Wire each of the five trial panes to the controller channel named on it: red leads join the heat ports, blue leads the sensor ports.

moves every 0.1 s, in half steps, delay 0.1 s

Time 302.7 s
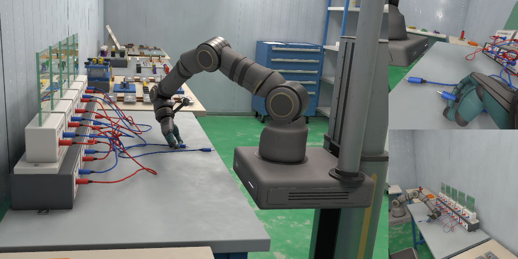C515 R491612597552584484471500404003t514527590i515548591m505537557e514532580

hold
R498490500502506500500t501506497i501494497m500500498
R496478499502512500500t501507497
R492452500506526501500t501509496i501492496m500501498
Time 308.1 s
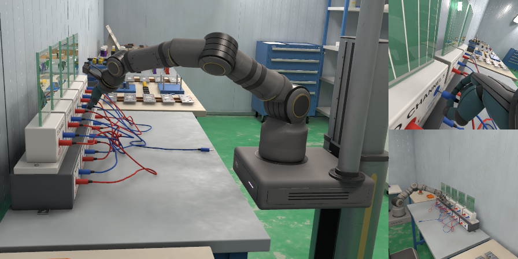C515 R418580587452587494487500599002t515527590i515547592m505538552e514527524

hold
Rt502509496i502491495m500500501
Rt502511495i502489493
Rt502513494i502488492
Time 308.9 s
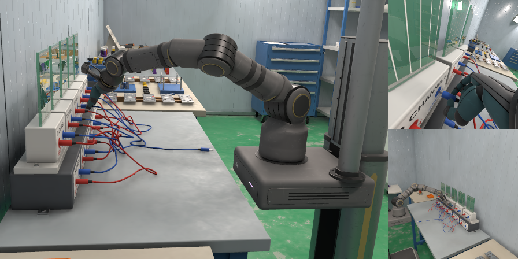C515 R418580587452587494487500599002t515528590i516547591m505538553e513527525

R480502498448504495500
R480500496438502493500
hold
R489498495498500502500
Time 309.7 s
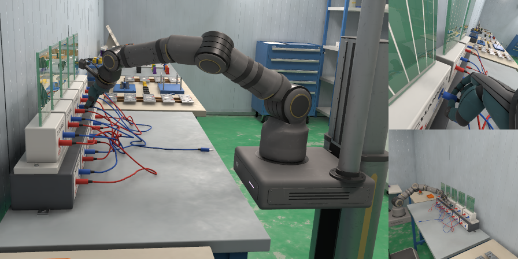C515 R416580586452587487490509599001t512528590i516547591m505538553e511527531

R487500495464498496500
R484500497438498493500
R484498497454498494500
R485498495494498499500e494508507
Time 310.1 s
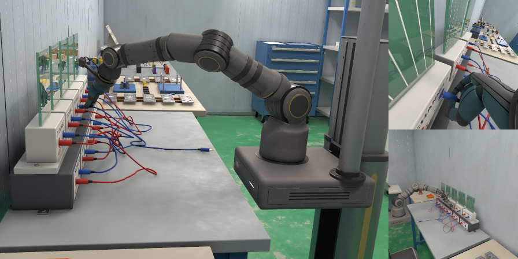C515 R416580586453584473491525596001t512528590i516547591m505538553e511526534

R485498493536498506500
R486498491561498509500
R486498491559498509500
R485496493540498507500
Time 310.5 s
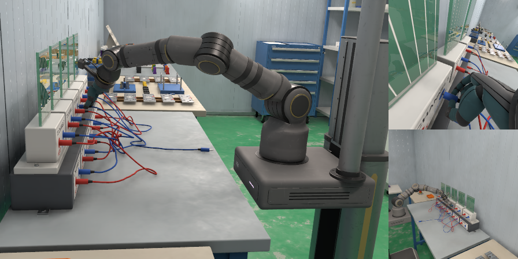C515 R415580586452587487490509599001t511529590i516547591m505538553e510527531

R489498494520498504500
R495498497
R498500498
hold
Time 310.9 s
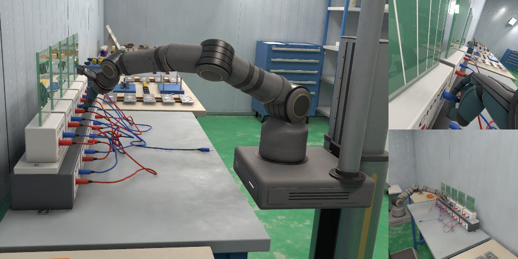C515 R415580586450586497490497599001t512528590i516547591m505538553e511531524

hold
hold
R489500495478502497500
R483500494454506496500
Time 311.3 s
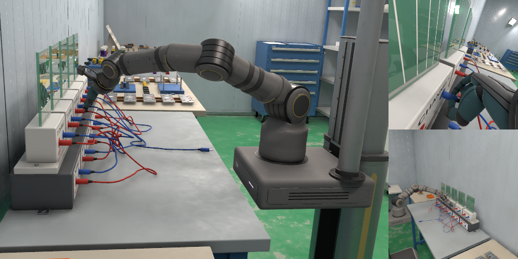C515 R415580586450586498490497599001t512528590i516547591m505538553e512530524

R481500494434506492500
R483500494434502492500
R485498495472498498500
R485498495516498503500
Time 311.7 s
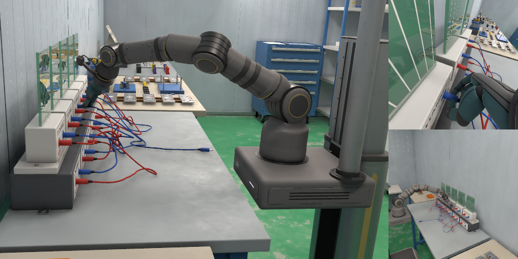C515 R414580585453583472494529596001t511528590i516547591m505538553e509527535

R485498493551498509500
R486498491563498510500
R486498491551498509500
R487498493
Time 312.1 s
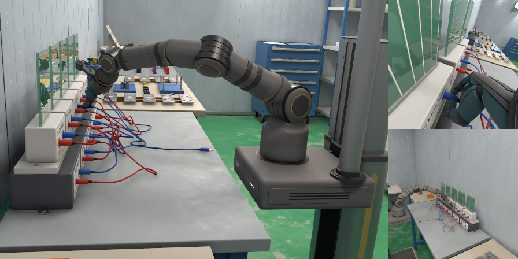C515 R414580586450586492493505600001t511529589i516547591m505538553e510529529

R491498496
R497498497
hold
R497500497
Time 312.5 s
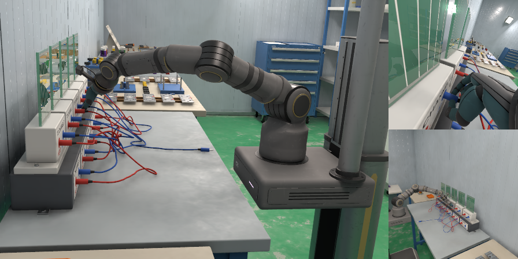C515 R414580586448585499493497600001t512529590i516547591m505538553e511531524

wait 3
R497500497t503510496i502490495
Rt499500500i500499500
Rt500499500i500501500
R498498498t500498500i500501500
R504490499t501498499i500501499
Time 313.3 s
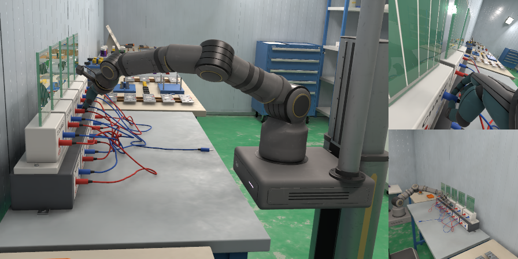C515 R414580586448585499492497600003t511527590i515549592m505538553e511531524

R512474501t500497500i500502499
R526452504t501494500i499508499m500499503
R538434506t502497501m500499506
R540430507i499505501m500499506
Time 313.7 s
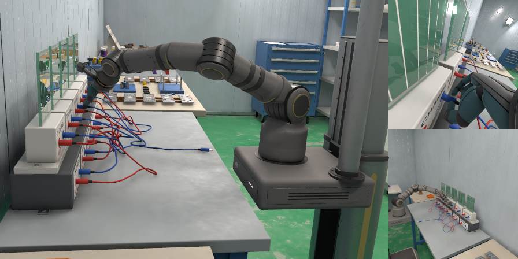C515 R417575586448585499492497600010t512522590i515554591m505537555e514527523

R536438506m500500505
R523456505500500498500t501500500m500500504
R515474505e511490496
hold
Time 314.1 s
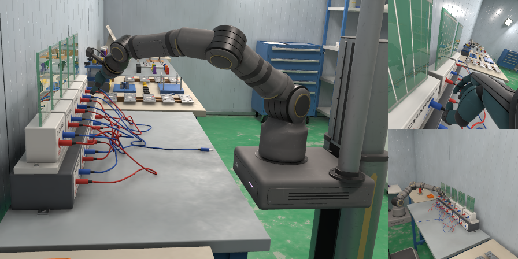C515 R422566587448585499492497600012t513522590i514557592m505536561e518522522

hold
R500498500
hold
hold
hold
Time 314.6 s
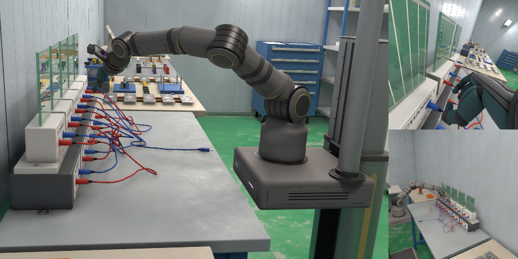C515 R423565587449586499492496600012t514522590i514557592m505536562e519522522

hold
B500494500
B500482500
B500468500
B500457500
